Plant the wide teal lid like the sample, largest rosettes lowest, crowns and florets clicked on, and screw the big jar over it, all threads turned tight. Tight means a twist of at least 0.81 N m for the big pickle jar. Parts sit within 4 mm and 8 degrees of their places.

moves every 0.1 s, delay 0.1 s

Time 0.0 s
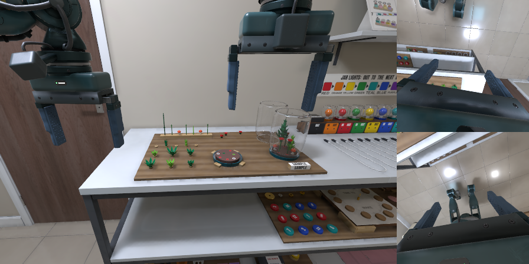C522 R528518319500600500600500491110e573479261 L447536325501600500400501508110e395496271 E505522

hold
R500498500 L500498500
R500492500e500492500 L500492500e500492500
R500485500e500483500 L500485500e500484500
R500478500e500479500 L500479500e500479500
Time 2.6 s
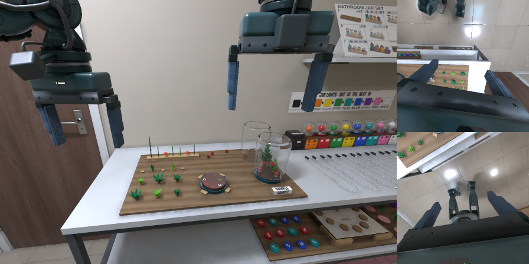C522 R528518319500600500600500491110e572479260 L447536325501600500400501508110e394496267 E505522

B558490444
B562489439
B565488437
B565488437
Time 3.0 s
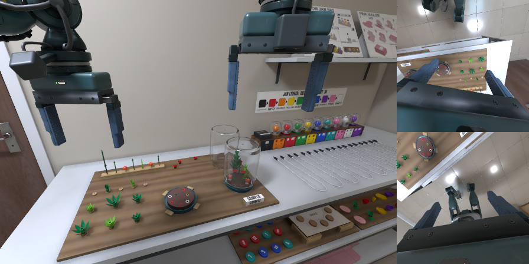C522 R528518319500600500600500491110e571479259 L447536325501600500400501508110e393496265 E505522

B562488439
B557489443
B551491450
B544493457
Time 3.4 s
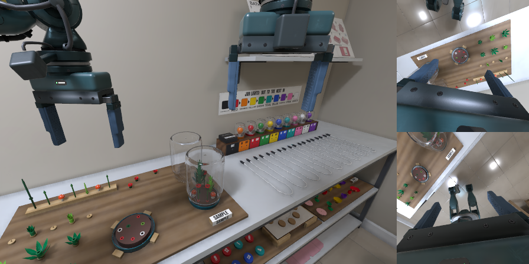C522 R528518319500600499600500491110e571479259 L447536325500600500400500508110e393496266 E505522

B536494465
B525496475
B514498486
hold
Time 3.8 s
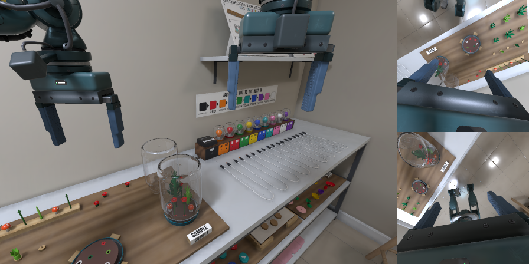C522 R528518319500600499600500491110e572479260 L447536324500600500400500508110e394496269 E505522

hold
hold
hold
hold
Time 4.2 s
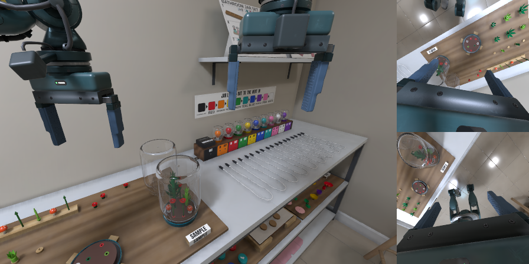C522 R528518319500600500600500491110e573479261 L447536325501600500400501508110e395496271 E505522

E505503
E526514
E557530
E590547
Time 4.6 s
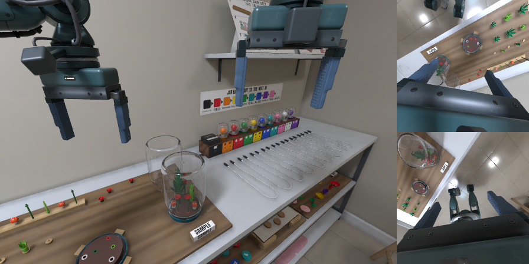C523 R534517317500600500599500486110e575478257 L452535328501600500401501514110e398495277 E508524

E613559
E618562
E606556
E577541
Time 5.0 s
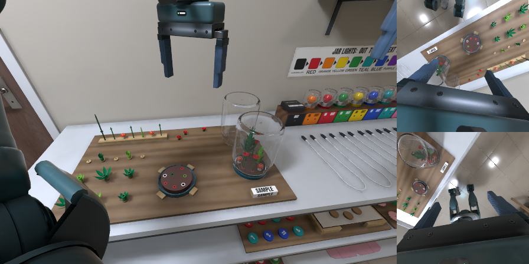C537 R571511293500600499582500443110e580473221 L503529339500600500418501557110e431490319 E535538

hold
hold
hold
hold
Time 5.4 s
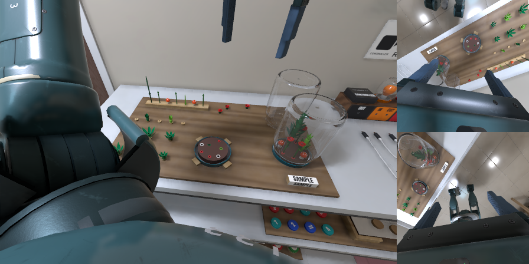C544 R582509279500600499569500427110e577470206 L525527337500600500431501572110e451487332 E547544

hold
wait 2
L500491500500499500460
L500481501500497500460
L499467503500494500460
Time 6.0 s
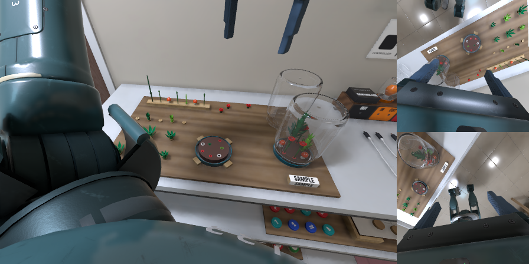C544 R583509278500600499568500427110e577470205 L526524337500600499430501572104e452487332 E547544

L498456505500491500460e509485487
L496451510500489500460e512483485
L494452516501489500460e514485486
L491460523500489500462e514484484
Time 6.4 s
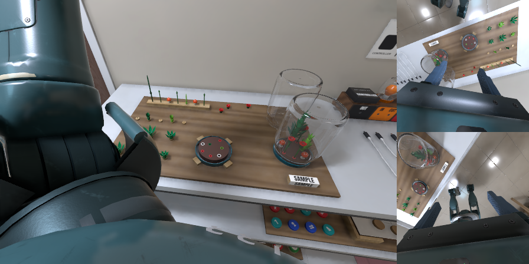C544 R583509278500600499568500427110e577470206 L524503342501600500420501560063e457480326 E547544

L488468530499489501500e516479475
L485480538500490500500e516483478
L483493543501490500500e511495493
L481507546501489500500e506507509
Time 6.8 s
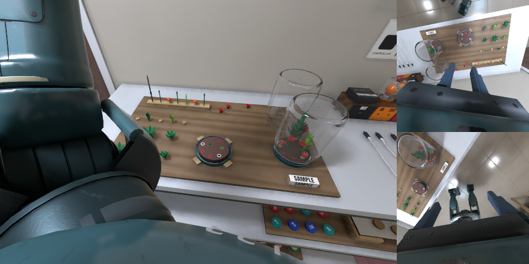C544 R583509278500600500568500427110e577470206 L519493355501600499412501548034e462474319 E547544

L482518546501489500500e500515520
L484527542501489501500e494521525
L485532538500489501500e490524527
L486535535500489500500e488527527
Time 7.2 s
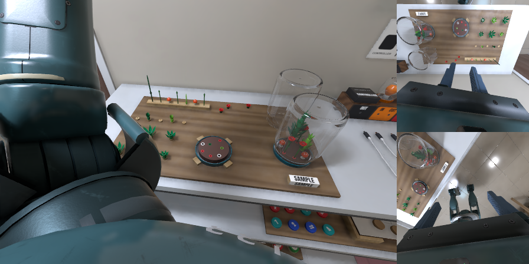C544 R583509278500600500568500427110e577470205 L511502374500600500405500533034e463480326 E547544

L487538533501489500500e487528525
L489540529501489500500e488525519
L490542527500489500500e489525517
L490543525500489500500e489524515
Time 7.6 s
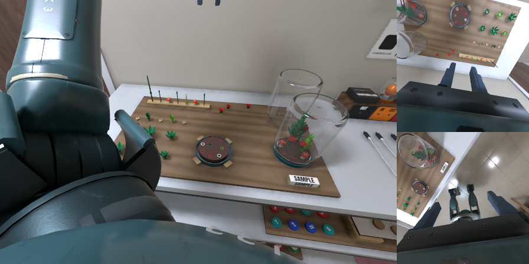C544 R583509278500600500568500427110e577470205 L505519388500600500401500516034e458491336 E547544

L491545524500490500500
L492545522501490500500e491524512
L492546520501489500500e491525512
L493548518500489499500
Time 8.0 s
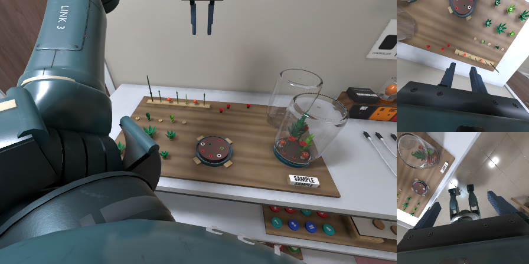C544 R583509278500600500568500427110e577470205 L501539398500600500400500499034e454502343 E547544

L494548516500489499500
L495549514500489500500e495524508
L496549513500489500500e496524507
L496549512500489500500e497526507
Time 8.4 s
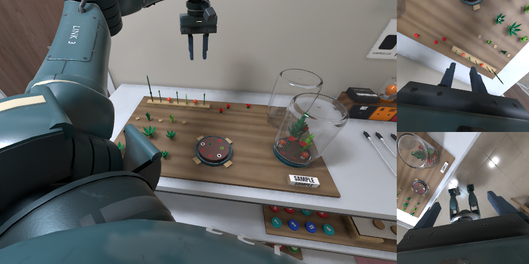C544 R583509278500600500568500427110e577470205 L499561405500600500402500482034e451512347 E547544

L496550510501489500500e497523506
L497551508501489500500
L498551506500490500500
L499549505500490499500
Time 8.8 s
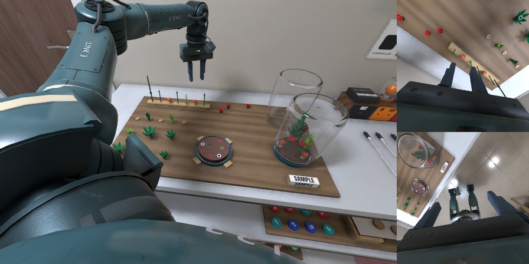C544 R583509278500600500568500427110e577470205 L497583409499600500406500466034e451522349 E547544

L499546503500490499500
L499535501500492500500
L500522500500495500500
L500511500
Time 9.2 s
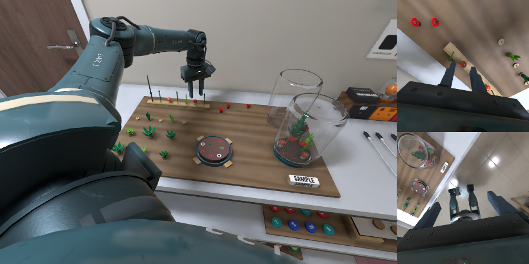C544 R583509278500600499568500427110e577470205 L496601410500600500411500454034e452530351 E547544

hold
hold
hold
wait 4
L498504501
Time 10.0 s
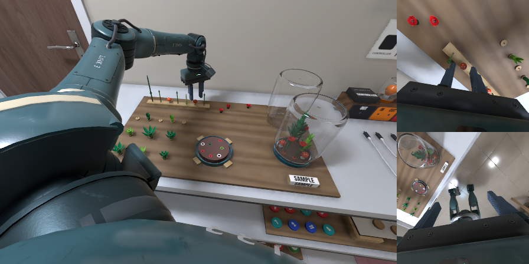C544 R583509278500600499568500427110e577470205 L496603410500600500412500453034e452531351 E547544

L496510503
L497514502
L500515501
L501512500
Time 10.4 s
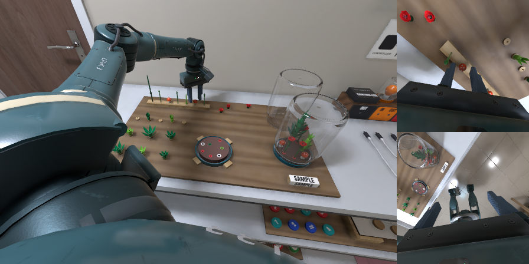C544 R583509278500600499568500427110e577470205 L495607411500600500412500453034e453533351 E547544

L500506500
hold
L500500500
L500500500500500500497
hold
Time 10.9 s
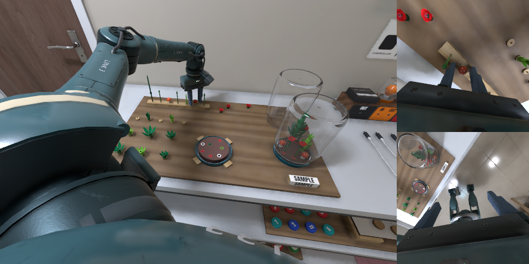C544 R583509278500600499568500427110e577470205 L495610411500600500412500453034e454534351 E547544

hold
hold
L500500500500500500497
hold
L500500500500500500497
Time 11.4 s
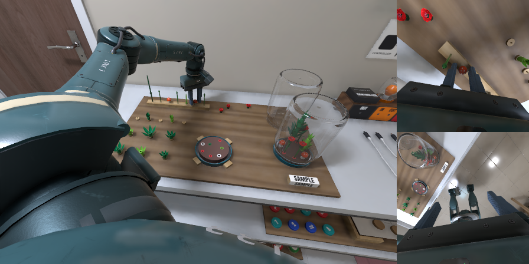C544 R583509278500600499568500427110e577470205 L495610411500600500412500453028e454534351 E547544

hold
L500500500500500500497
hold
L500500500500500500497
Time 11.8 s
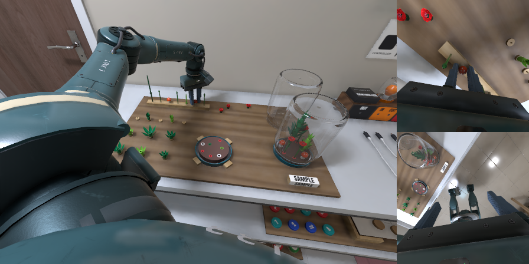C544 R583509278500600499568500427110e577470205 L495610411500600500412500453022e454534351 E547544

hold
L500500500500500500497
hold
L500498500
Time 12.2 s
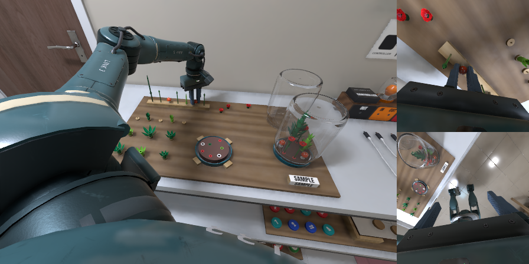C544 R583509278500600499568500427110e577470205 L495610411500600500412500453019e454534351 E547544

L500488500
L501478496500499500500
L505475481500497500500
L510478466500495500500
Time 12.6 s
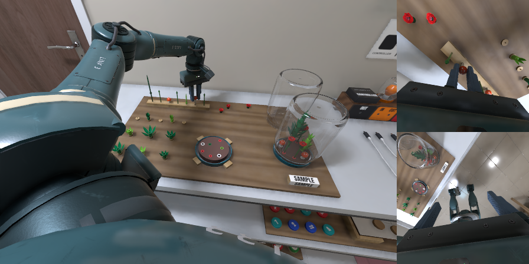C544 R583509278500600499568500427110e577470205 L496603409500600500412500452019e452532351 E547544

L512485457500494500500
L513491453500494500500
L513495451500493500500
L513496451499493500500
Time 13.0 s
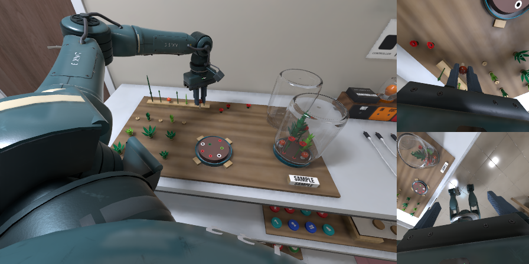C544 R583509278500600499568500427110e577470205 L501597390500600501417501444019e441528348 E547544

L514498451499494500500
L514500451499494500500
L513501452499493500500
L513502451499493500500
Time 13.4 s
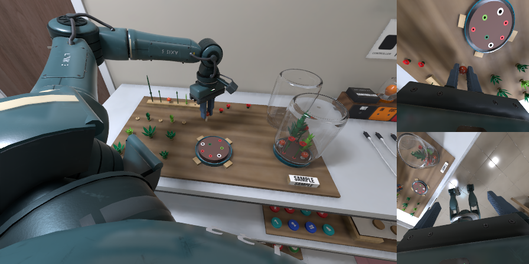C544 R583509278500600499568500427110e577470205 L508597367500600501424500435019e436528347 E547544

L514503451499493500500
L514505453500493500500e511494503
L513507455500494500500e515493504
L511509459499494500500e517495504
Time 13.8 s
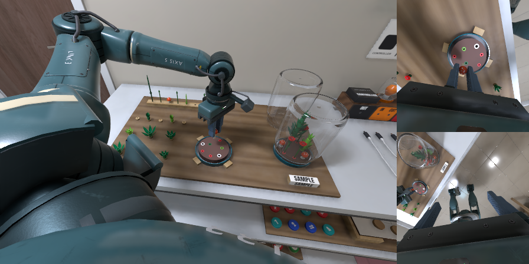C544 R583509278500600499568500427110e577470205 L513598348500600501430501429019e439527347 E547544

L507510472499495500500
L504509485
L502506494
L501502498
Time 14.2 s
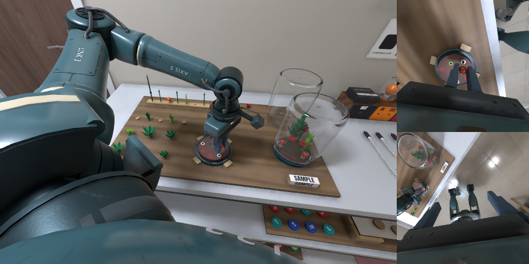C544 R583509278500600499568500427110e577470206 L516602337500600500434500425019e445525349 E547544

hold
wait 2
L500501500
L500502500
L500503500
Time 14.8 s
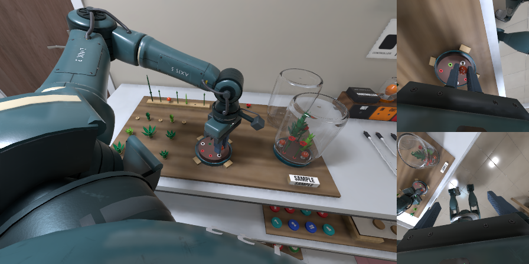C544 R583509278500600499568500427110e577470206 L516602337500600500434500425019e445526349 E547544

L500504500
L499504500
L499505501
L499505501
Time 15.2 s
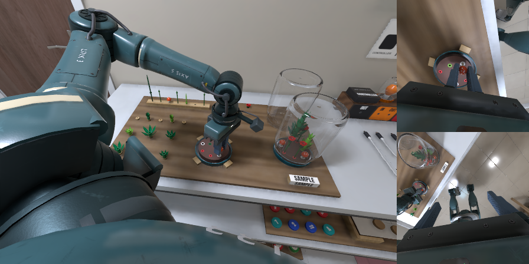C544 R583509278500600499568500427110e577470206 L516604337500600500434500425019e445526349 E547544

L500505500
L500505500500499500500
L500506500
L500506500
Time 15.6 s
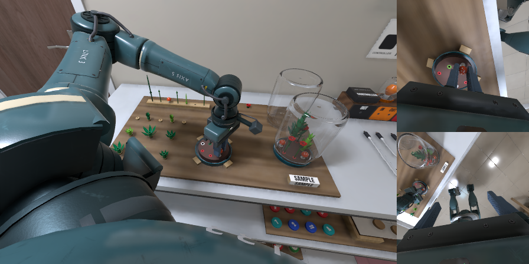C544 R583509278500600499568500427110e577470206 L516606337500600500434500425019e446527349 E547544

L500506500
L500505500
L500505500
L500504500
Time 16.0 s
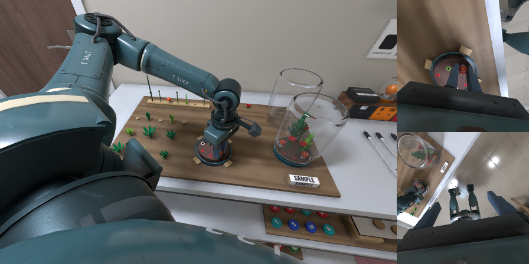C544 R583509278500600499568500427110e577470206 L516609337500600500434500425019e446528350 E547544

L500500500
hold
hold
hold
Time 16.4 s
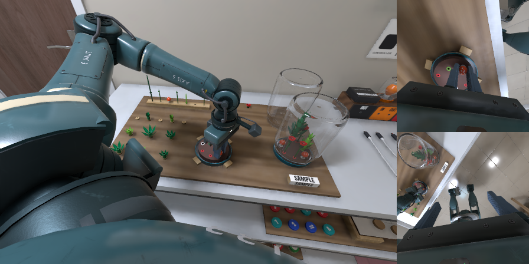C544 R583509278500600499568500427110e577470206 L516609337500600500434500425019e446528350 E547544

hold
hold
L500500500500500500509
hold
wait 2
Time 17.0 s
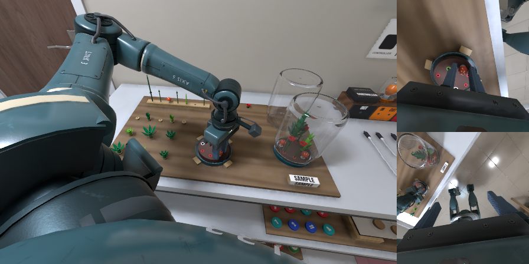C544 R583509278500600499568500427110e577470206 L516609337500600500434500425028e446528350 E547544

L499498500
L499488500
L498477503500500500506
L491473514500498500500
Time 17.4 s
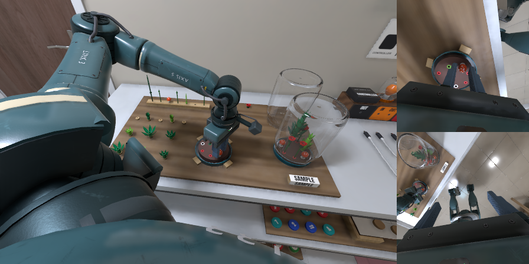C544 R583509278500600499568500427110e577470206 L516603338500600500434500425029e444527349 E547544

L483474527500496500500
L477478536500495500500
L474481539500495500500
L474485540500495500500
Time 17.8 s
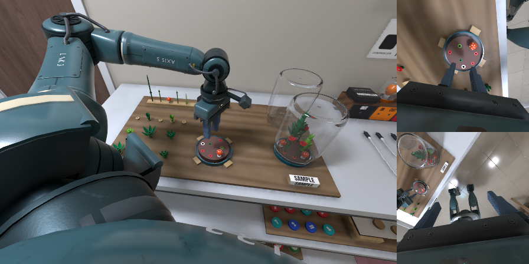C544 R583509278500600499568500427110e577470206 L508594350500600500439500421034e435528346 E547544

L474487541500495500500
L473490542500495500500
L473492542501495501500e489502494
L473493543501495501500e493500496
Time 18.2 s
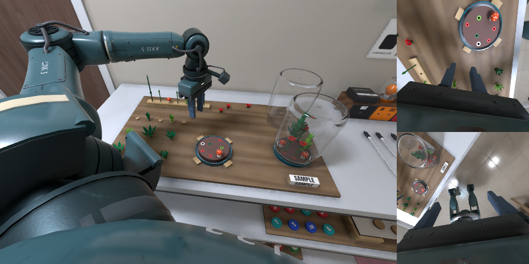C544 R583509278500600499568500427110e577470206 L496589368501600499445500416034e425531342 E547544

L473494543500495500500e497500498
L472496542500495500500
L472498543501495500500
L473501543501495501500
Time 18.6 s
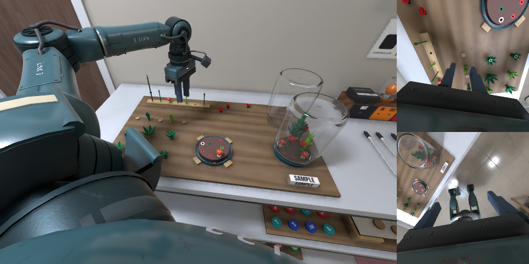C544 R583509278500600500568500427110e577470206 L483586387501600499452500412034e423531341 E547544

L473505543500495501500
L474511542500495500500
L475516539501495500500
L479524533501495500500
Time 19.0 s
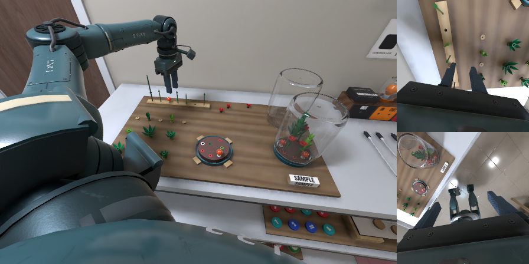C544 R583509278500600500568500427110e577470206 L471590405500600499459499409034e427531343 E547544

L484530526501495500500
L491527515501496501500
L497519506
L500509501
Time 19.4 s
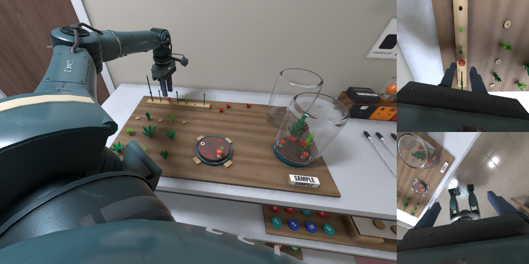C544 R583509278500600499568500427110e577470205 L465601414500600500464500407034e434533346 E547544

L500503500
hold
hold
hold
hold
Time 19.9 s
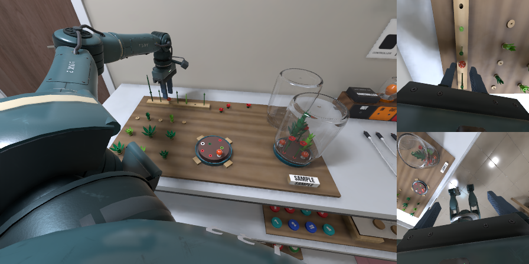C544 R583509278500600499568500427110e577470206 L465602414500600500464500407034e435533347 E547544

Le502496501
L501500501
hold
hold
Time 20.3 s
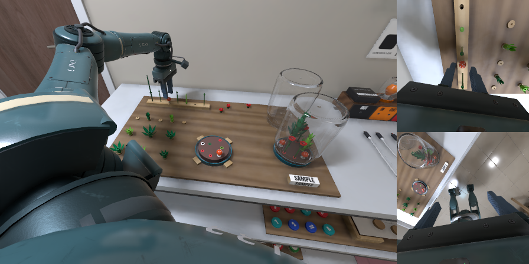C544 R583509278500600499568500427110e577470206 L465602415500600500464500407034e435532347 E547544

hold
L500505500
L500510501
L500515501
L500516501
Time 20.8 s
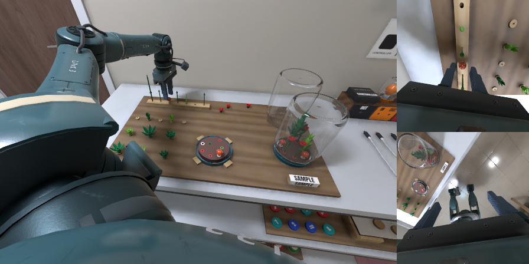C544 R583509278500600499568500427110e577470206 L465604415500600500464500407034e436533347 E547544

L500512500
L500506500
hold
hold
